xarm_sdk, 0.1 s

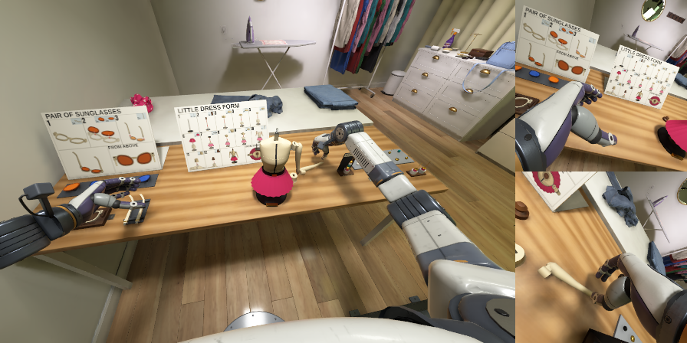R 713 -395 80, 6 -18 -98, 96 30 0, 29, tips 15 25 124, 23 69 126, 7 69 125, -10 40 66, -21 39 59. L 479 292 211, 35 -74 -58, -90 -43 0, 84, tips 15 3 124, 21 -96 126, 4 -96 125, -12 -96 122, -27 -95 107. Base. Head -8 46. Camera 130 -11 613, 69 -10 -72, -14 -99 0
right.set_servo_cartesian([713.4, -395.0, 79.7, 180.0, 10.6, 107.2])
right.set_gripper_position(259)
right.move_thumb(14.8, 24.6, 124.4)
right.move_index(23.5, 68.7, 125.7)
right.move_middle(6.6, 69.1, 125.0)
right.move_ring(-9.6, 40.2, 65.9)
right.move_little(-20.9, 38.8, 59.4)
left.set_servo_cartesian([478.6, 292.3, 211.4, -179.8, -54.7, -64.8])
left.set_gripper_position(741)
left.move_thumb(15.2, 2.7, 124.4)
left.move_index(20.8, -96.3, 125.8)
left.move_middle(3.8, -95.7, 125.1)
left.move_ring(-12.5, -96.1, 122.0)
left.move_little(-27.5, -94.8, 107.1)
base.move(0.0, 0.0, 0.0)
head.move(-8.1, 45.8)

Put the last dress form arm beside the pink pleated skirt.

right.set_servo_cartesian([712.7, -394.9, 79.9, 179.9, 10.5, 106.9])
right.move_thumb(14.9, 24.6, 124.3)
right.move_ring(-9.7, 40.2, 66.0)
right.move_little(-20.7, 38.8, 59.4)
left.set_servo_cartesian([478.5, 292.5, 211.4, -179.8, -54.7, -64.8])
left.move_thumb(15.5, 3.2, 124.4)
left.move_index(20.8, -96.1, 125.8)
left.move_middle(3.9, -95.9, 125.1)
left.move_ring(-12.4, -96.2, 122.0)
left.move_little(-27.8, -96.6, 106.5)
